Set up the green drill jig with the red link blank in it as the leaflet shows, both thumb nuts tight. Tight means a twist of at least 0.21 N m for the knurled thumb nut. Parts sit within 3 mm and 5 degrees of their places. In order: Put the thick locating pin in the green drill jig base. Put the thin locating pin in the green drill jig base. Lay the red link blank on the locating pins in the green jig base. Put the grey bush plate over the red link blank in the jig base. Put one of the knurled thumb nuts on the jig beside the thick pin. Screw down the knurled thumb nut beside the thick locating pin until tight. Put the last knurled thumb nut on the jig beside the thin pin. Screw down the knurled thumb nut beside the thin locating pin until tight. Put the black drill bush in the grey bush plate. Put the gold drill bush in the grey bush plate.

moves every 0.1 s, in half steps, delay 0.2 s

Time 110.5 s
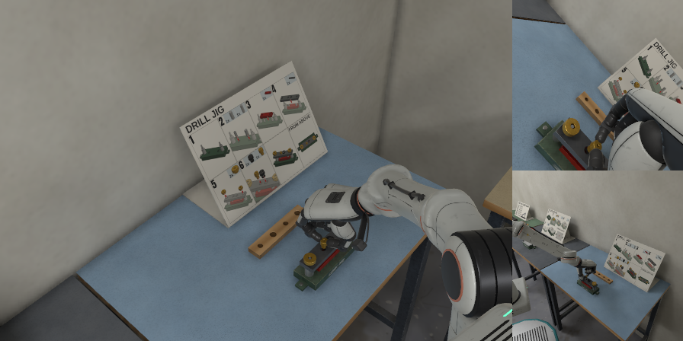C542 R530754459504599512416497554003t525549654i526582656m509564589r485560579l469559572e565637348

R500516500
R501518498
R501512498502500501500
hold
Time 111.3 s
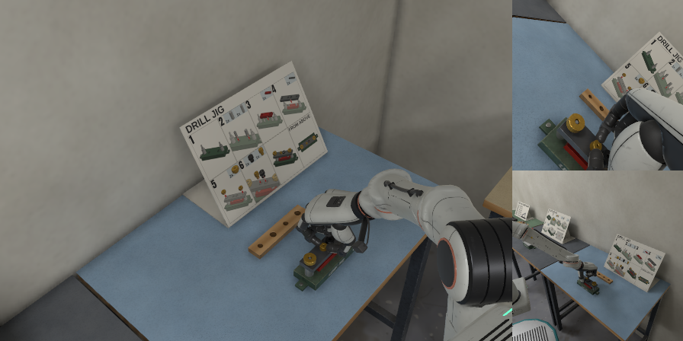C542 R530759459502600509416497554003t525549654i526582656m509564589r485560579l469559572e565639354

Rt500499500i500501500r500499500
Rt500498500i500502500
Rt500498500i500502500
Rt500495500i499504499
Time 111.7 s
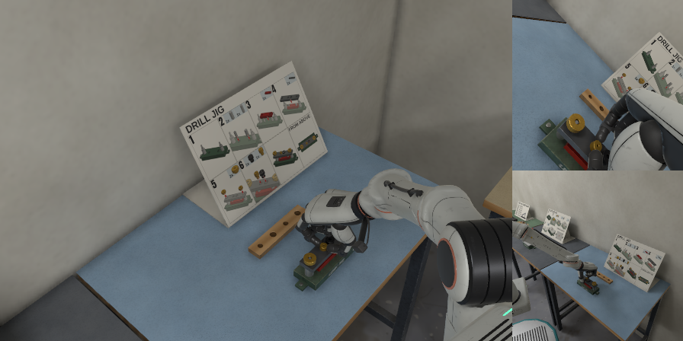C542 R530759459502600509416497554005t524547654i526584656m509564589r486559580l469559572e565639353

Rt500497500i499504500
Rt500499500i499504500m500499503r500499502l500499502
Rm500499508r500500505l501498505
Ri500501501m500499508r500499505l500498504
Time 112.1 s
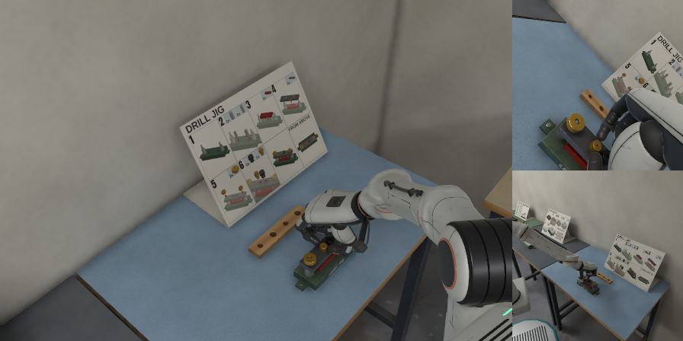C542 R530759459503600509416497554011t524543654i525588655m509564589r486559580l469559572e565639353

R501498498m500500509r500498509l501498507
R501474498m500499507
R502440496r500499506l501499506
R505418487m499500503l501500502
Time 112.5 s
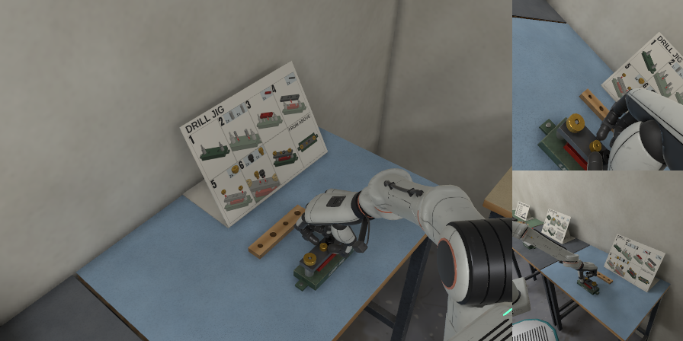C542 R530758459502600509416497554011t524544654i525590656m509562600r486557588l469556579e565639353

R509414471m499500502r500500502l501500502
R514418457r500500502l501500502
R518422446m500500502
R518422441498500499500
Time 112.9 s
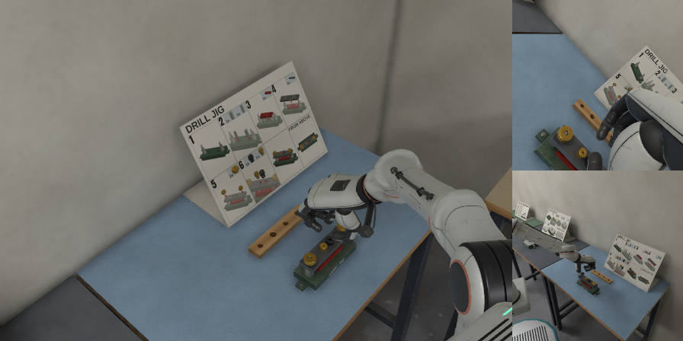C542 R531741455502599510416496554010t524544654i525590657m509562604r486557592l470556583e565636343

R518424441
R513446459
R507480483
hold
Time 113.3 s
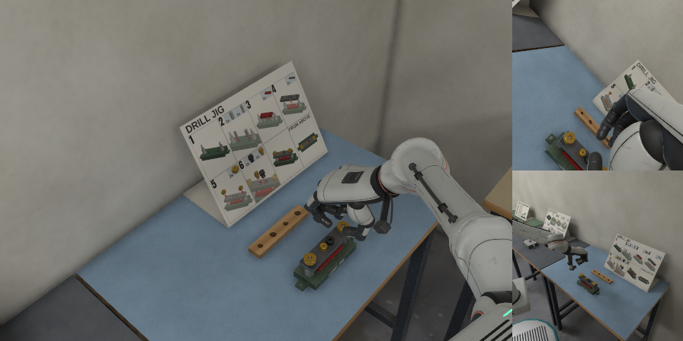C542 R535725443502599511416496554010t524544654i525590657m509561605r486557594l470556584e566635325

hold
hold
hold
hold
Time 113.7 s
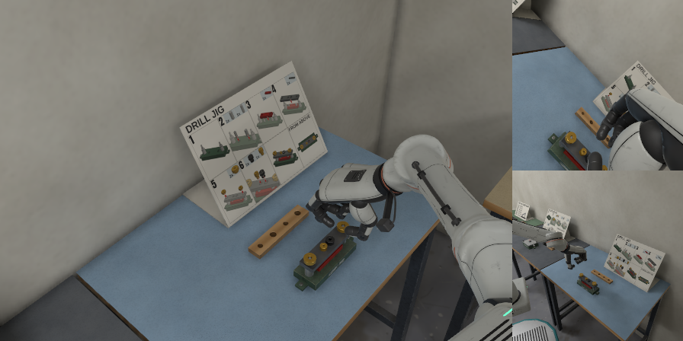C542 R535724443503600510416497554010t524544654i525590657m509561605r486557594l470556584e566635322

hold
hold
hold
hold
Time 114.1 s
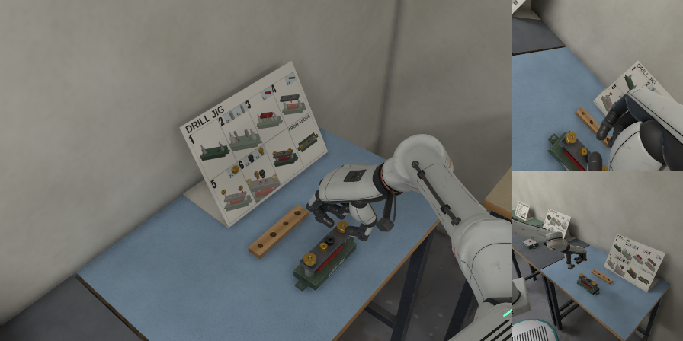C542 R535724443503600509416497554010t524544654i525590657m509561605r486557594l470556584e566635323

hold
hold
hold
hold
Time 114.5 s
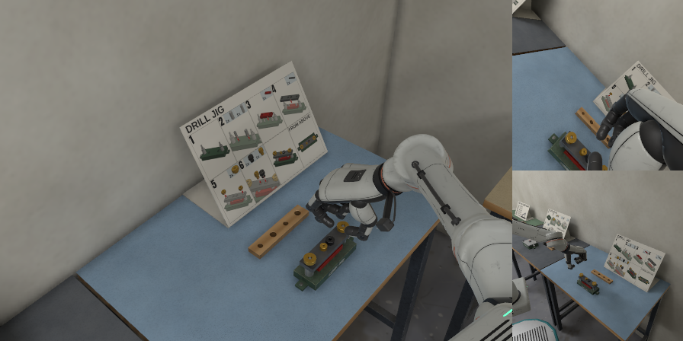C542 R535724443503600509416497554010t524544654i525590657m509561605r486557594l470556584e566635323

done
